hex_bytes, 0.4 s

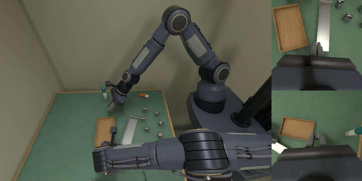R -145 631 498, -55 82 -19, -33 0 95, 17. L -78 683 299, 13 82 56, 97 0 -24, 2. Camera 1506, 0 71 71, 100 0 0

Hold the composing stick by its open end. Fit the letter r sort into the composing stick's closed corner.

4F75185ED560800BC8FFF800800800800800800FF6
